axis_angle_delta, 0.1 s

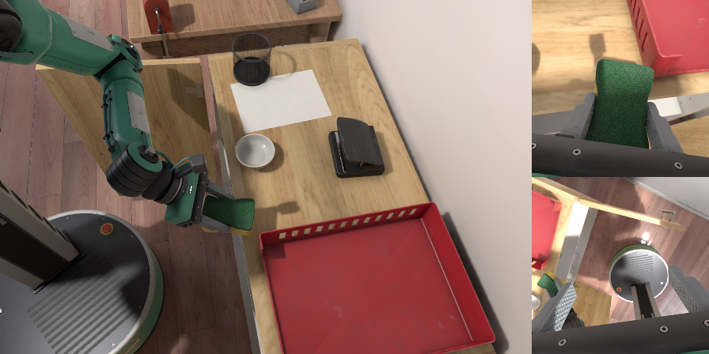R 573 80 1311, 0 0 -100, 0 -100 0, 110. L 394 404 925, 54 46 -70, 65 -76 0, 57. Camera 653 220 1663, -31 36 -88, 70 71 4

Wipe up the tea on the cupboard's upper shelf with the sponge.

right position: 0.0 0.0 0.0; rotation: 0.70 -0.70 -0.11 0.1
left position: -1.7 -4.7 -1.5; rotation: 0.12 -0.07 -0.99 4.5; gripper: 5.6
